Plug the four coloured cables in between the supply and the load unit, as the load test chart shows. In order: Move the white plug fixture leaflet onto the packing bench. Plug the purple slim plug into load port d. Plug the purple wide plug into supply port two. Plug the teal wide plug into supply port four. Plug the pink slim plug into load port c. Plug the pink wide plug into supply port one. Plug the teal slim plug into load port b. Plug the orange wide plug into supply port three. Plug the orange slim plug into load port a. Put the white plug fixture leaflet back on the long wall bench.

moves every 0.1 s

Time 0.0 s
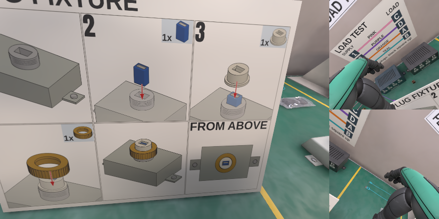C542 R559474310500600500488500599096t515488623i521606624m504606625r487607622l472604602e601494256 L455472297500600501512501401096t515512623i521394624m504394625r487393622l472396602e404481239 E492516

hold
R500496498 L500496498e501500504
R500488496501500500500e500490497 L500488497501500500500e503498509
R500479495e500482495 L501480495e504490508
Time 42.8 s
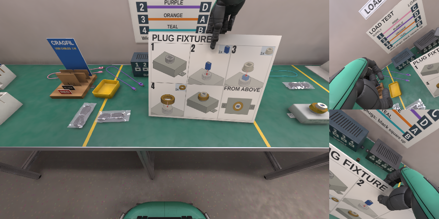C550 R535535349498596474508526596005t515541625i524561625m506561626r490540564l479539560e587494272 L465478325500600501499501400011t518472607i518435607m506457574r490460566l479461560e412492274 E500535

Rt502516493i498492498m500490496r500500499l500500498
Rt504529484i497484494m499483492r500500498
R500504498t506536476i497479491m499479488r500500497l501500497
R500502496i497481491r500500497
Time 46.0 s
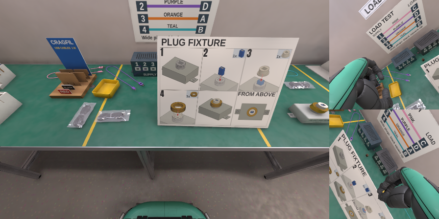C550 R559501337511596475460528587000t516545624i524554626m506551625r490540564l479539558e594491264 L465478325500600501499501400011t518472607i518435607m506457574r490460566l479461560e412491274 E500535

Rt499482501i502515501m501517501r500500501l500500501
Rt499474501i501520501m500526501r500500502
Rt499471500i500521500m500522500
Ri498515499m500516499l500500501
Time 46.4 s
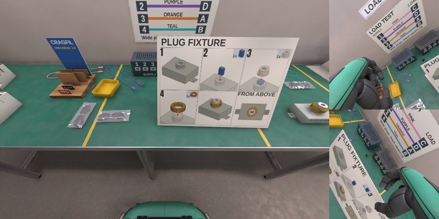C550 R559501337511596475460528587042t515518625i525575626m506576626r490540566l479539559e594491264 L465478325500600501499501400011t518472607i518435607m506457574r490460566l479461560e412491274 E500535

Rt500490499m500507499
hold
hold
hold
hold
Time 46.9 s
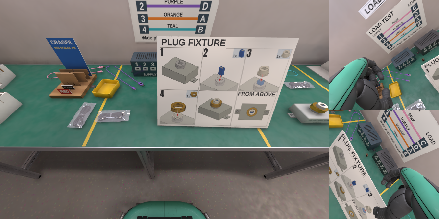C550 R559501337511596475460528587054t515512624i523581625m506581625r490540566l479539559e594491264 L465478325500600501499501400011t518472607i518435607m506457574r490460566l479461560e412491274 E500535

R497504501500503500500
R492510502500507500500
R486518505500512500500
R481524507500517500500
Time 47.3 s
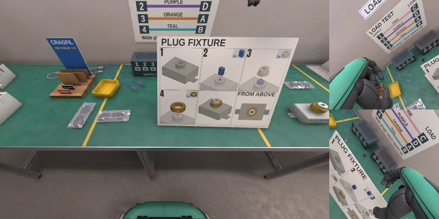C550 R554507339508596473472528592054t515512624i523581625m506581625r490540566l479539559e594492264 L465478325500600501499501400011t518472607i518435607m506457574r490460566l479461560e412491274 E500535

R478527507500519500500
R478527507500519500500
R480527506501518500500e496500504
R483528504501516499500e496500504
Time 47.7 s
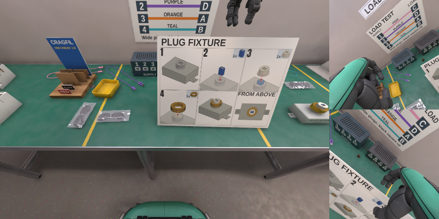C550 R545519342501596472497528596054t515512624i523581625m506581625r490540566l479539559e593493266 L465478325500600501499501400011t518472607i518435607m506457574r490460566l479461560e412491273 E500535

R489527499500510500500e501503502
R495527495500504500500e507506499
R499526493
R500526492
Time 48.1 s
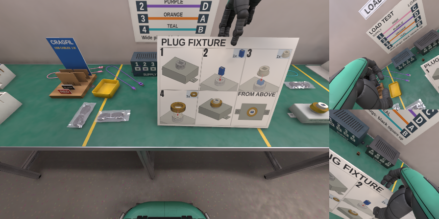C550 R543530340499596473503527596054t515512624i523581625m506581625r490540566l479539559e595495266 L465478325500600501499501400011t518472607i518435607m506457574r490460566l479461560e412491274 E500535

R500522493
R500517494
R500509497
hold
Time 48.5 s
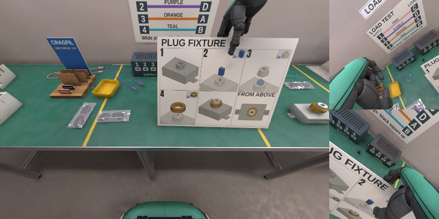C550 R543534339500597474503526597054t515512624i523581625m506581625r490540565l479539559e598497265 L465478325500600501499501400011t518472607i518435607m506457574r490460566l479461560e412491274 E500535

Rr500500502
hold
Rt500503500i500498500m500498500
Rt500506500i500495500m500495500r500500501
Rt500505500m500495500
Rt500504500i500495500m500495500
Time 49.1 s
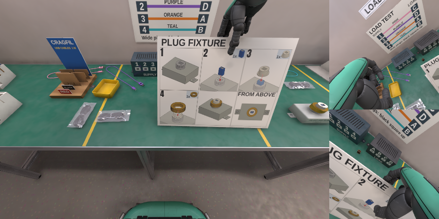C550 R543534339500597474503526597046t515517624i523577625m506577625r490540565l479539559e598497265 L465478325500600501499501400011t518472607i518435607m506457574r490460566l479461560e412491274 E500535

Rt500504500i500495500m500495500
Ri500495500m500495500
Rt500504500i500495500m500495500
Rt500504500i500495500m500495500
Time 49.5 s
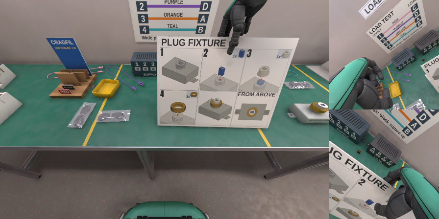C550 R543534339500597474503526597036t515520624i523572625m506571625r490540565l479539559e598497265 L465478325500600501499501400011t518472607i518435607m506457574r490460566l479461560e412491274 E500535

Rt500504500i500495500m500495500
Rt500504500i500495500m500495500
Rt500504500i500495500m500495500
Rt500505500i500495500m500495500
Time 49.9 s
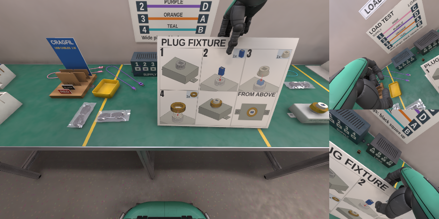C550 R543534339500597474503526597025t515525624i523566625m506565625r490540565l479539559e598497265 L465478325500600501499501400011t518472607i518435607m506457574r490460566l479461560e412491274 E500535

Rt500505500i500495500m500495500
Rt500505500i500495500m500494500
Rt500505500i500499500m500500499
Rt500505500
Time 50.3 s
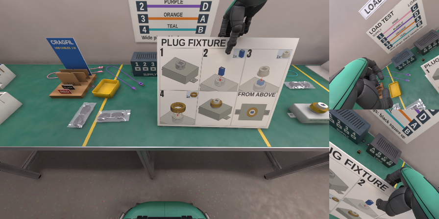C550 R543534339500597474503526597016t516531624i524562626m506562626r491540564l479539559e598497265 L465478325500600501499501400011t518472607i518435607m506457574r490460566l479461560e412491274 E500535

Rt499505500m500501499
Rt499505500
Rt500505500
Rt500505500
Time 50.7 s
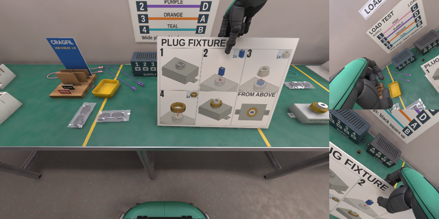C550 R543534339500597474503526597011t515537625i524563626m506563625r490540564l479539559e598497265 L465478325500600501499501400011t518472607i518435607m506457574r490460566l479461560e412491274 E500535

Rt500505500
Rt500505500
Rt501506498i499495499m500496499
Rt502520491i498487496m499489496r500500499l500500498
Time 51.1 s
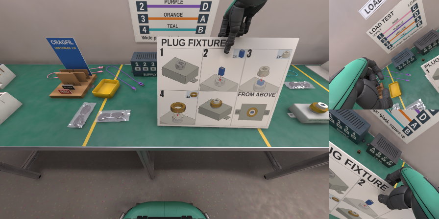C550 R543534339500597474503526597005t515543624i524562626m507563625r490540564l479539559e598497265 L465478325500600501499501400011t518472607i518435607m506457574r490460566l479461560e412491274 E500535

Rt505532481i497480492m499483492r500500497l501500497
Rt505534477i497478490m499481490
Rr499500497l501501497
R500505496t505534477i495479490m498482490r500500497
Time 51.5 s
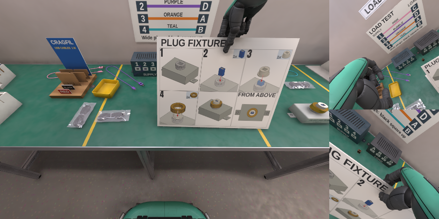C550 R543535339501596474503526596000t517547622i527558625m510558624r490541561l479539556e598497265 L465478325500600501499501400011t518472607i518435607m506457574r490460566l479461560e412491274 E500535

R499503493i492480491l500500498
R498500488m495483491r500501497l500500498
R499496484
R500493481
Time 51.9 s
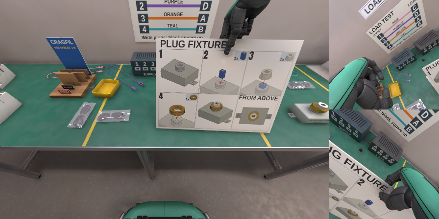C550 R543534334500596473503527596000t517547622i522558625m510558624r490542558l479540554e600497263 L465478325500600501499501400011t518472607i518435607m506457574r490460566l479461560e412491273 E500535

R500489480i498479490r500501498l500501498e507495488
R499486480
R499483482
R499477487
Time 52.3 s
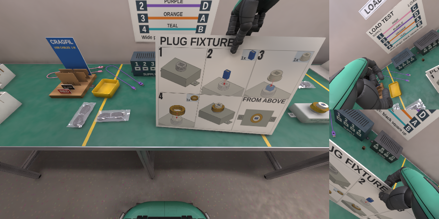C550 R543529326499596473503527596000t517547622i521559625m509558624r490542556l478541552e603495258 L465478325500600501499501400011t518472607i518435607m506457574r490460566l479461560e412491273 E500535

R500471493r499501499l500501499
R500467497
R499464499
R500466500e489486500
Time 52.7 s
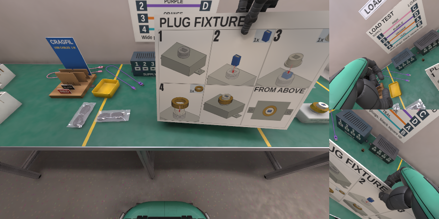C550 R543516324499596473503527596000t517547622i521559625m509558624r490543555l478542551e600492258 L465478325500600501499501400011t518472607i518435607m506457574r490460566l479461560e412491273 E500535

R502469501500498500500e490487500
R506476503500496500500e493492500
R509484505499493500500
R512491507499491500500
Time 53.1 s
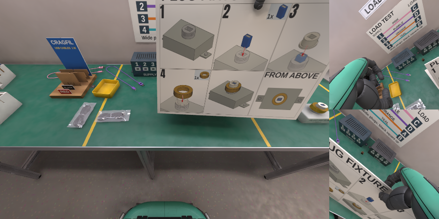C550 R545506326501596472498528596000t517547622i521559625m509558624r489543555l478542551e597488258 L465478325500600501499501400011t518472607i518435607m506457574r490460566l479461560e412491274 E500535

R514494508500489500500
R515496507500489500500
R514496507500489500500
R514495507500489500500m496482490
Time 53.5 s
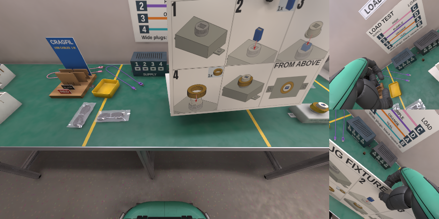C550 R551504329505596473483528594000t517547622i521559625m509558624r489543555l478542551e598490259 L465478325500600501499501400011t518472607i518435607m506457574r490460566l479461560e412491273 E500535

R514495507500488500500
R514496507500488500500
R514496507500489500500t505535477m499484491
R514495507500489500500
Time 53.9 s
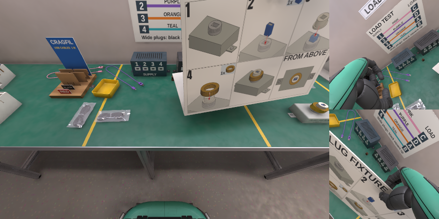C550 R557503332509596474467528590000t516547622i520559625m505557624r489543555l478542551e598492261 L465478325500600501499501400011t518472607i518435607m506457574r490460566l479461560e412491273 E500535

R514495507500489500500
R514495507500489500500
R514496507500489500500
R514496507500489500500e495499504
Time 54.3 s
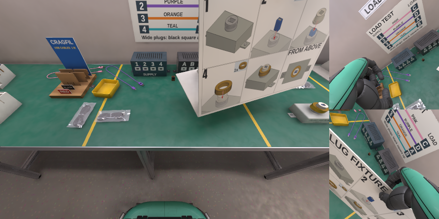C550 R563501335513596476453528584000t516547622i520559625m506557624r489543555l478542551e597493263 L465478325500600501499501400011t518472607i518435607m506457574r490460566l479461560e412491273 E500535

R513496507500490500500e494498503
R510496505500492499500
R507497503500494499500
R503497501t504535477i500477489m499485492
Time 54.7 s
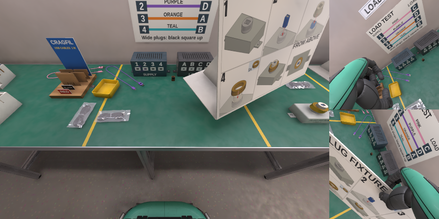C550 R568500338517596478443528577000t516547622i520559625m506557624r489543555l478542551e594492264 L465478325500600501499501400011t518472607i518435607m506457574r490460566l479461560e412491273 E500535

hold
hold
Rt503535477i499478490m502487493
hold
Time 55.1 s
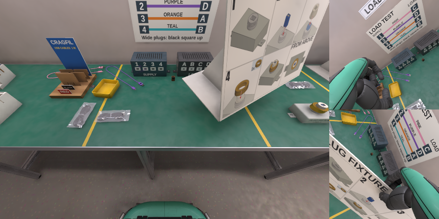C550 R568500338517596478442528577000t515547622i520559625m503557624r489543555l478542551e594492265 L465478325500600501499501400011t518472607i518435607m506457574r490460566l479461560e412491273 E500535

hold
Ri503475487m500486492
hold
Rt502534477i502475488
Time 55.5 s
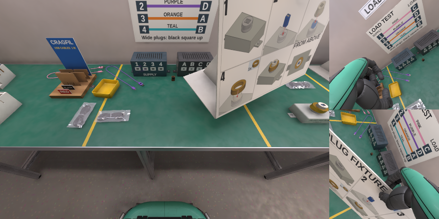C550 R568500338517596478442528577000t517547622i522559625m505557623r489543555l478542551e594492264 L465478325500600501499501400011t518472607i518435607m506457574r490460566l479461560e412491273 E500535

Rt501535477i498480491m500486493
Ri498482492
Ri498481491m501483491 B497499495
B490497485
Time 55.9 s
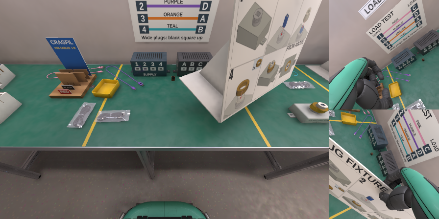C550 R568500338517596478442528577000t516547622i524559625m505558624r489543555l478542551e595492264 L465478325500600501499501400011t518472607i518435607m506457574r490460566l479461560e412491273 E500535

Rt501534477i497481492 B481494472
Ri499479490m496482489 B473491459
B465489448
Rt501535477i495485494m495481489 B459488439
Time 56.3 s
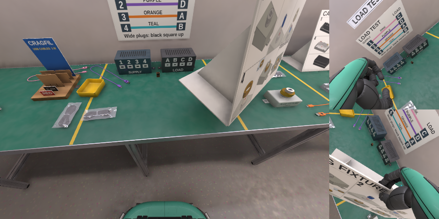C550 R568500338517596478442528577000t514546622i530554624m509559624r489543555l478542551e594492264 L465478325500600500499500400011t518472607i518435607m506457574r490460566l479461560e412491273 E500535

Rt504536476i493495498 B454487431
B450486425
Rt508536477i496491497 B447486422
R500497497i496487495 B447486421
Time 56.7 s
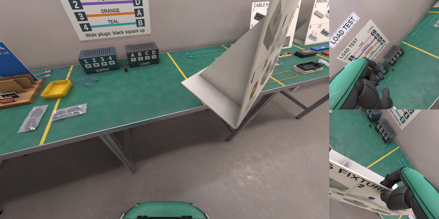C550 R568500338517596478442528577000t513547622i525558625m508560624r489543555l478542551e594492264 L465478325500600500499500400011t518472607i518435607m506457574r490460566l479461560e412491273 E500535

Ri495483493 B449486422
Ri495481491 B451486426
B455487433
B461489442
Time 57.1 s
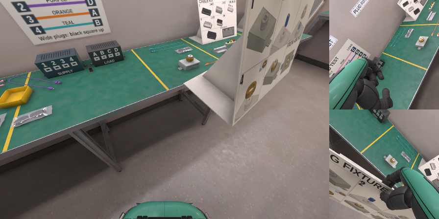C550 R568500338517596478442528577000t513547622i523558625m508559624r489543555l478542551e594492265 L465478325500600501499501400011t518472607i518435607m506457574r490460566l479461560e412491274 E500535

B468491451
Rt508535477i497480491 B475492463
B484494476
B493497489
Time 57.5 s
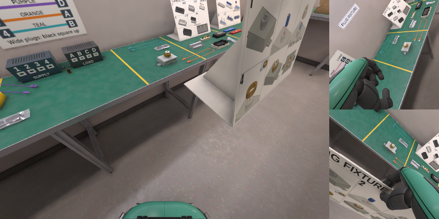C549 R568500338517596478442527577000t514547622i522558625m508559624r489543555l478542551e594492265 L465478325500600501500501400011t518472607i518435607m506457574r490460566l479461560e412492274 E500535

B499498494
B500497492
B499494485
B499491478
